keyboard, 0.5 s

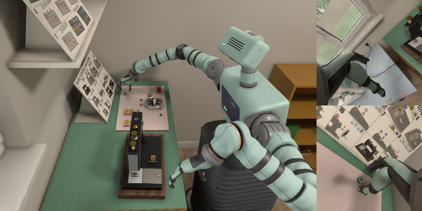R -192 919 1423, 0 100 0, -99 0 17, 48, tips 13 9 104, 20 69 105, 6 70 105. L 107 623 475, 0 100 0, 98 0 18, 81, tips 13 10 103, 18 -89 104, 3 -90 105. Base. Camera 966, 2 59 81, 100 -3 0

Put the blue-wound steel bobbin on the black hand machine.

R> a1 f6 s1 x7 thumb 0 6 0 index 0 -6 0 middle 1 -5 0
